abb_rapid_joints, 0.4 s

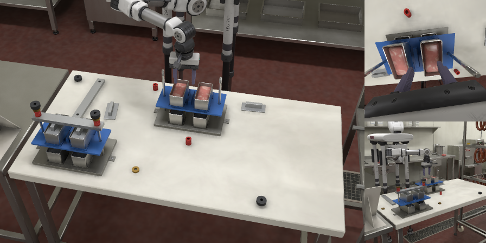R joints 50 108 -83 111 -71 90 55, 683 61 987, 0 0 -100, 12 -99 0, 59. Torso joints 607. Base. Camera 2085 381 2140, -70 -17 -69, -22 98 -1
MoveAbsJ [50.4,107.8,-83.1,111.4,-71.1,89.8,55.2], vmax, fine, tool0;
g_MoveTo 58.8;
Set_torso [606.7];
Set_base [0.0,0.0,0.0];

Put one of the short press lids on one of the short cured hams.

MoveAbsJ [41.7,109.1,-80.2,110.9,-68.7,92.0,47.2], vmax, fine, tool0;
g_MoveTo 35.8;
Set_base [0.1,0.1,0.0];
